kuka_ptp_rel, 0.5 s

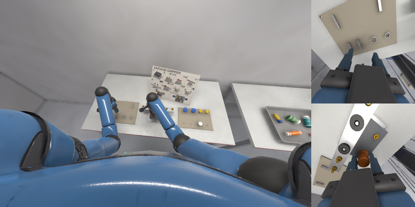R joints -36 20 80 0 -100 83, 466 67 114, 0 0 -100, -73 -69 0, 38. L joints 24 10 99 0 -109 -54, 458 383 143, 0 0 -100, -50 -87 0, 59. Torso joints 834. Base. Head 6 59. Camera 98 7 894, 51 5 -86, 10 -99 0

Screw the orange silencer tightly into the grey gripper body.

R: PTP_REL {A1 0.01, A2 0.03, A3 0.00, A4 -0.09, A5 -0.10, A6 -57.07}
R: GRIP(37.7)
